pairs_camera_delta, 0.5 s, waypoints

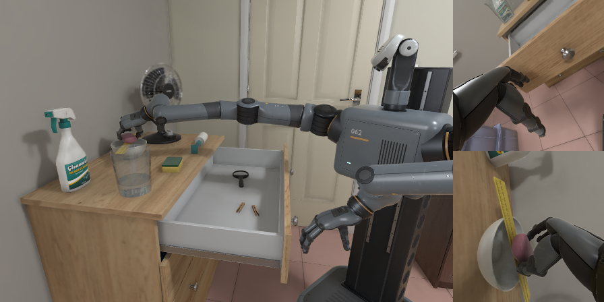R -431 -65 1156, -40 56 72, -88 -1 -48, 34, tips 17 10 123, 26 76 125, 6 45 64, -14 43 56. L 280 264 750, -4 94 33, 99 7 -9, 96, tips 17 13 122, 29 -106 123, 6 -107 125, -18 -107 121. Camera 564, 0 -95 -32

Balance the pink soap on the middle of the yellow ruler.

R: position x=+1 y=+4 z=+1 rotation rx=+0.0 ry=+0.0 rz=+0.1 grip=+2 thumb thumb_x=+0 thumb_y=-2 thumb_z=+0 index index_x=+0 index_y=+1 index_z=+0 middle middle_x=+0 middle_y=+0 middle_z=+0 ring ring_x=+0 ring_y=+0 ring_z=+0 | L: position x=+0 y=+0 z=+0
